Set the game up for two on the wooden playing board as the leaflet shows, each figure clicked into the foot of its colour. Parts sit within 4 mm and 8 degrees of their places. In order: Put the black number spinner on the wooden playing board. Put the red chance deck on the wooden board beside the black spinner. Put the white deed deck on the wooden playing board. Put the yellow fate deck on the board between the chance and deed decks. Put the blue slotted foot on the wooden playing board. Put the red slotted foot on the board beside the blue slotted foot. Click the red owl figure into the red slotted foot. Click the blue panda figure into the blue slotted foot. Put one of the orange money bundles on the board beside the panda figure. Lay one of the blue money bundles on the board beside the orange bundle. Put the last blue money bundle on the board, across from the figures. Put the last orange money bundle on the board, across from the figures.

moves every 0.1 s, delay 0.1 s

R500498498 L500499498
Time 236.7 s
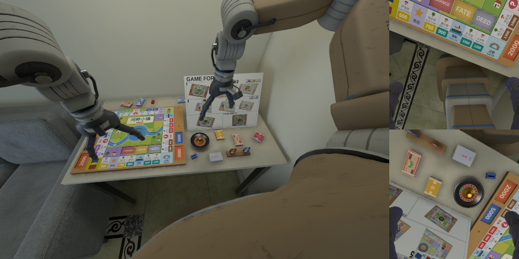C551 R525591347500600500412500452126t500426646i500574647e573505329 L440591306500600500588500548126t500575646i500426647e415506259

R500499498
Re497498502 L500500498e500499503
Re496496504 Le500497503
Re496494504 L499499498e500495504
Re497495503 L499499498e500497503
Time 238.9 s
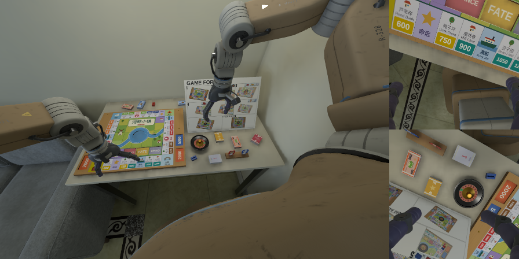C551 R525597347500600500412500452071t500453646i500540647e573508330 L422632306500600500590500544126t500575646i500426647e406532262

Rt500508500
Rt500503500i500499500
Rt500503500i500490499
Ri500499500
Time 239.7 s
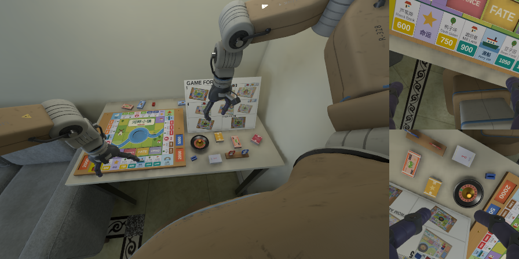C551 R524596346500600500412500452056t500462646i500535646e573507330 L422631306500600500590500544126t500575646i500426647e405531262

hold
hold
B502502494
B506507482
B512514465
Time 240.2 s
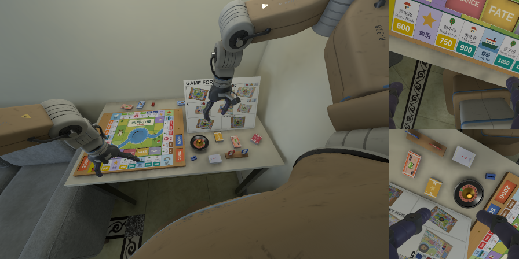C551 R524596347500600500412500452058t500462646i500536646e572507330 L421631306500600500590500544126t500575646i500426647e404531262

B518520450
B523524438
B526527431
B528528426
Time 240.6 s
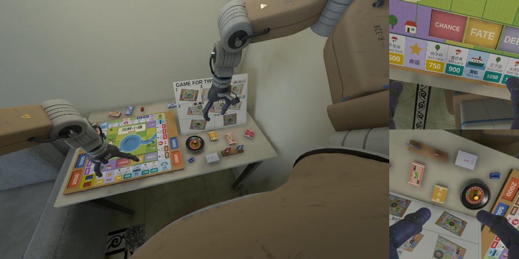C551 R524596347500600500412500452058t500462646i500536646e572508331 L421631306500600500590500544126t500575646i500426647e405532262

B527528428
B523524437
B519521446
B514516460
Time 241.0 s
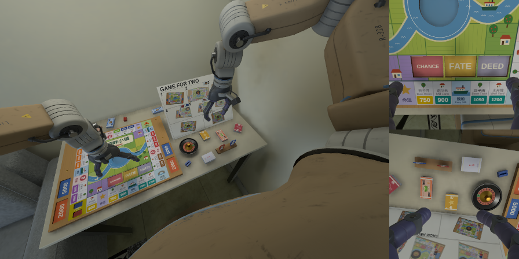C551 R525596346500600500412500452058t500462646i500536646e574507330 L422631306500600500590500544126t500575646i500426647e406531261

B509510476
hold
hold
hold
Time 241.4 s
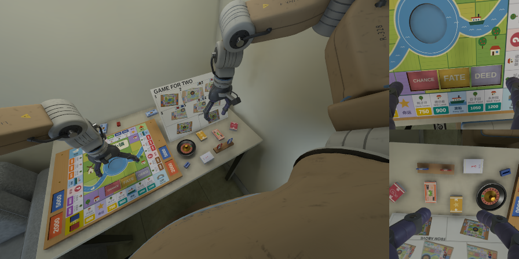C551 R525596346500600500412500452058t500462646i500536646e573507330 L422631305500600500590500544126t500575646i500426647e405531261

hold
hold
R513511511500508500500 L498499500
R527523523500515500500 L497498501
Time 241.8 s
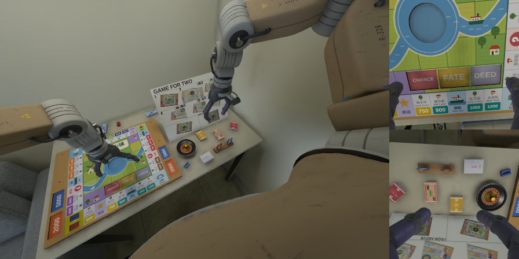C551 R526598348500600500411500455058t500462646i500537646e574509331 L422631306500600500590500544126t500575646i500426647e406531262

R536530530500519500500
R536530531501519500500
R535530530501520500500
R534529529501520500500e509528505
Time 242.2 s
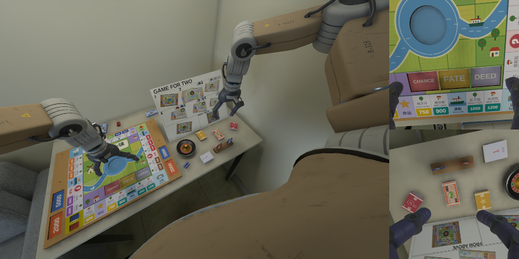C551 R540611361500600499402499481058t500462646i500537646e581518332 L421631306500600500590500544126t500575646i500426647e405531262

R534529530501519499500e507531505
R535530530501519499500
R533530529501519500500
R532533528501519500500e493531506
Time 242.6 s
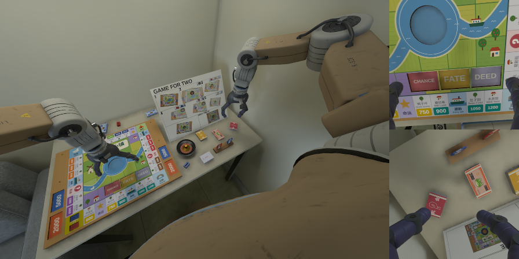C551 R555624373500600499400500508058t500462646i500537646e583530334 L421631306500600500590500544126t500575646i500426647e405531261

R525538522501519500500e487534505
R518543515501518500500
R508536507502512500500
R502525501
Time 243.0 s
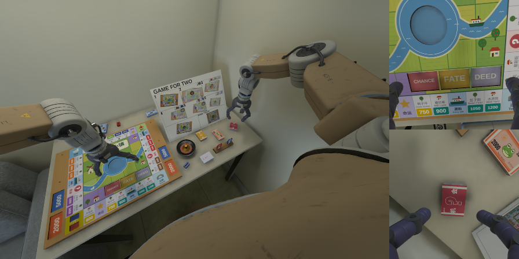C551 R563641381500600499405500531058t500462646i500537646e578543335 L421631306500600500590500544126t500575646i500426647e405531261

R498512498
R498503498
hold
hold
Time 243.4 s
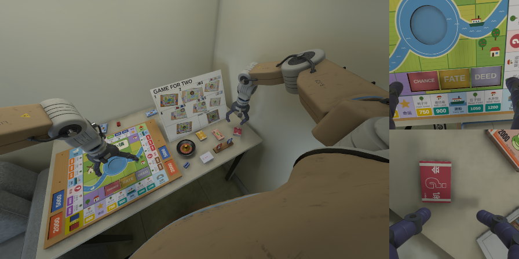C551 R563644381500600500405500532058t500462646i500537646e578545335 L421631306500600500590500544126t500575646i500426647e405531261

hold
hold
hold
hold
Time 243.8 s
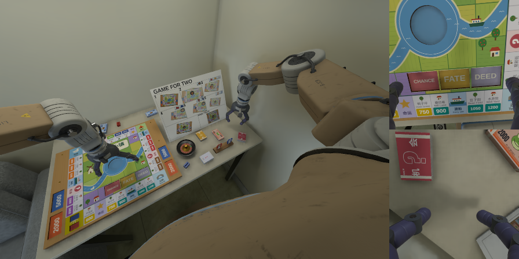C551 R563644381500600500405500532058t500462646i500537646e578545335 L421631306500600500590500544126t500575646i500426647e405531261

R500489498
R501481496
R507479483
R512485469500499500500
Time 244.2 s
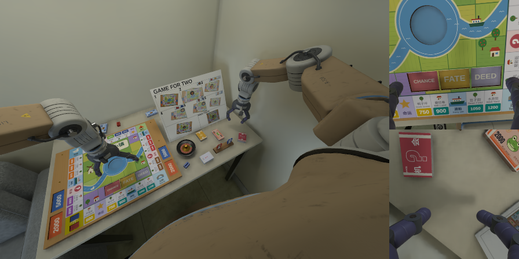C551 R564639379500600501405500531058t500462646i500537646e583541334 L421631306500600500590500544126t500575646i500426647e405531261

R513504466
R510520473
R504518486
R501506494
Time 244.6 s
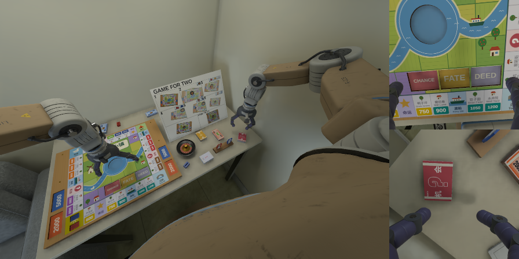C551 R568644369500600500405500531058t500462646i500537646e592543331 L421631306500600500590500544126t500575646i500426647e405531262

hold
hold
hold
hold
R499490499
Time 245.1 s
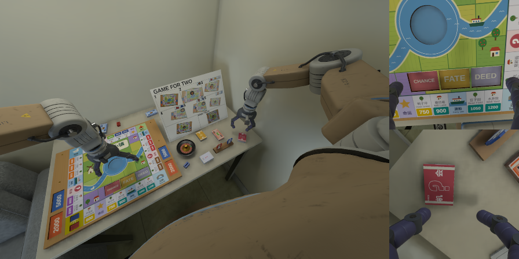C551 R568644369500600500405500531058t500462646i500537646e593543330 L421631306500600500590500544126t500575646i500426647e405531262

R497480499500499500500
R486469498500496500500e495483504
R473465496500492500500
R458475496500490499500
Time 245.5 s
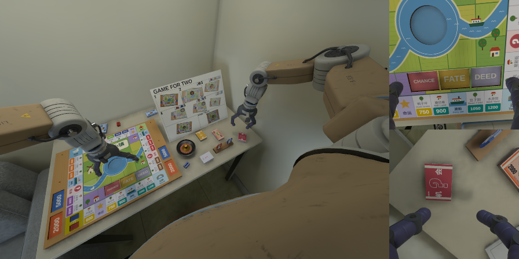C551 R564635369500600501404500527058t500462646i500537646e592536331 L421631306500600500590500544126t500575646i500426647e405531261

R446488496500489499500
R441498495499489500500
R440499495499489500500
R441499494500489500500
